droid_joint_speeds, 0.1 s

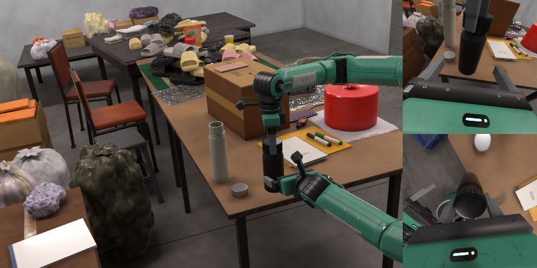R joints 35 76 -29 110 -98 99 46, 481 -491 218, 0 1 -100, -33 -94 0, 62. L joints 59 -10 -89 70 -87 14 -35, 481 -406 152, 0 -96 -27, -100 0 0, 110. Torso joints 606. Camera 986 672 870, -21 -88 -42, -95 28 -11

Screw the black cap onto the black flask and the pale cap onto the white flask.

[-0.20, 0.36, 0.05, -0.51, 0.17, -0.31, -0.69, 0.52, 0.45, 0.39, -0.29, 0.57, -0.85, 0.07, 1.31, 0.00, 0.000]
